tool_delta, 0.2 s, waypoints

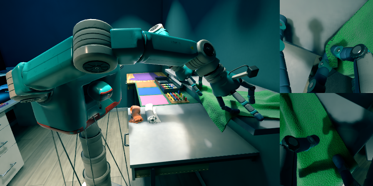R 316 198 416, 68 72 -11, -71 69 12, 33, tips 0 -23 124, 96 0 109, 0 23 123, -93 0 112. L 260 210 653, 67 74 -5, 73 -66 -18, 0, tips 0 17 122, 75 0 122, 0 7 122, -75 0 122. Base. Camera 1298, -1 33 94, 100 3 0

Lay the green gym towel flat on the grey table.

R500494509500500500504t500500500i500500500m500503501r497500497 L500500501500500500500t500475483i500500500m500536463r499500500 B500500500
